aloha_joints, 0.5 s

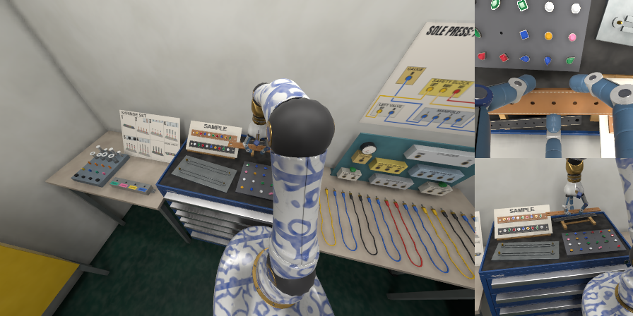R joints -10 18 -18 96 6 66 -48, 506 -34 1107, 2 0 -100, 78 63 1, 45, tips 0 -31 146, 25 13 146, -28 16 147. Torso joints 581. Base. Camera 17 138 1605, 66 -11 -74, -17 -99 0
[-0.175, 0.306, -0.310, 1.684, 0.101, 1.151, -0.842, 0.32, 0.000, -0.031, 0.146, 0.025, 0.013, 0.146, -0.028, 0.016, 0.147, 0.581, 0.000, 0.000, 0.000]

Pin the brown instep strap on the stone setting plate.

[-0.384, 0.424, -0.229, 1.465, 0.100, 1.263, -0.427, 0.22, 0.000, -0.028, 0.145, 0.021, 0.014, 0.145, -0.021, 0.011, 0.145, 0.581, 0.000, 0.000, 0.000]
